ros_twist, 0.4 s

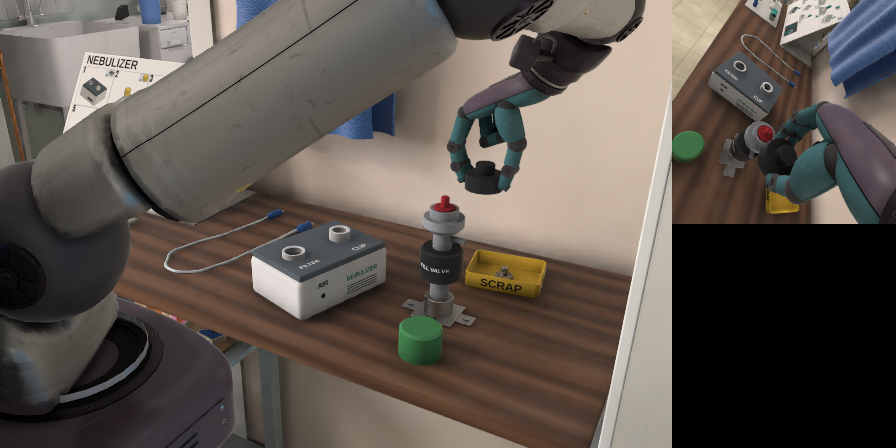R 559 -161 215, 0 0 -100, 24 97 0, 38, tips 15 19 124, 24 72 125, 6 72 125, -10 42 57, -21 41 51. Base. Camera -189 -396 489, 78 47 -41, 51 -86 -1

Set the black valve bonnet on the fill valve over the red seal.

twist: {linear: {x: -0.006, y: 0.080, z: -0.006}, angular: {x: 0.01, y: 0.01, z: 1.68}}
gripper: {position: 0.023}
thumb: {thumb_x: 0.000, thumb_y: 0.000, thumb_z: 0.000}
index: {index_x: 0.000, index_y: 0.000, index_z: 0.000}
middle: {middle_x: 0.000, middle_y: 0.000, middle_z: 0.000}
ring: {ring_x: 0.000, ring_y: 0.000, ring_z: 0.000}
little: {little_x: 0.000, little_y: 0.000, little_z: 0.000}
cmd_vel: {linear: {x: 0.000, y: 0.000}, angular: {z: 0.000}}
